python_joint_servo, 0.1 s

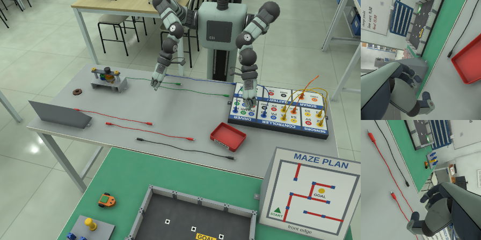R joints 133 14 43 83 59 -4 -34, 619 -208 185, 0 -35 -94, 100 0 0, 14, tips 14 20 90, 14 58 91, 5 37 62, -9 34 55. L joints 130 9 33 66 50 -15 -41, 670 236 200, 0 34 -94, -100 1 0, 14, tips 14 -21 90, 14 -58 91, 6 -37 62, -9 -34 55. Torso joints 645. Base. Camera 1462 198 925, -65 -23 -73, -28 96 -5
right.servo_j([2.328, 0.251, 0.745, 1.449, 1.035, -0.065, -0.588])
right.gripper.move(0.014)
right.move_thumb(0.014, 0.020, 0.090)
right.move_index(0.014, 0.058, 0.091)
right.move_middle(0.005, 0.037, 0.062)
right.move_ring(-0.009, 0.034, 0.055)
left.servo_j([2.275, 0.159, 0.568, 1.146, 0.875, -0.260, -0.709])
left.gripper.move(0.014)
left.move_thumb(0.014, -0.021, 0.090)
left.move_index(0.014, -0.058, 0.091)
left.move_middle(0.006, -0.037, 0.062)
left.move_ring(-0.009, -0.034, 0.055)
torso.move(0.645)
base.move(0.000, 0.000, 0.000)

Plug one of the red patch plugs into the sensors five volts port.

right.servo_j([2.328, 0.252, 0.745, 1.450, 1.035, -0.064, -0.587])
right.gripper.move(0.015)
right.move_ring(-0.008, 0.034, 0.054)
left.servo_j([2.276, 0.160, 0.568, 1.148, 0.875, -0.259, -0.708])
left.gripper.move(0.015)
base.move(0.004, -0.062, 0.002)
